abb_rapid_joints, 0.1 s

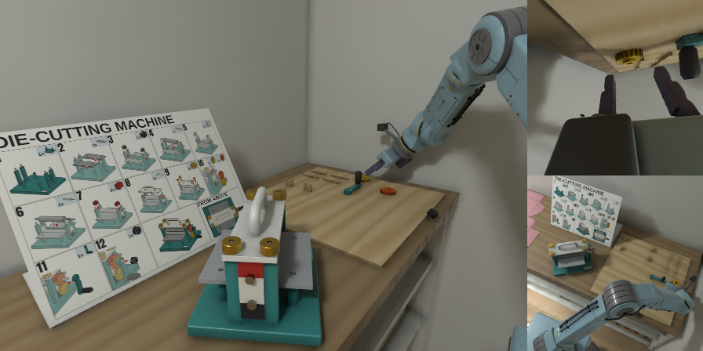R joints 43 43 -11 90 64 46 62, 560 -439 54, 70 -3 -71, 4 100 0, 49. Torso joints 453. Base. Camera 227 464 336, 64 -70 -32, -75 -66 -3
MoveAbsJ [42.8,42.6,-11.2,90.1,63.7,46.0,62.3], vmax, fine, tool0;
g_MoveTo 49.1;
Set_torso [452.9];
Set_base [0.0,0.0,0.0];

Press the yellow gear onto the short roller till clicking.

Set_base [0.0,0.2,0.0];
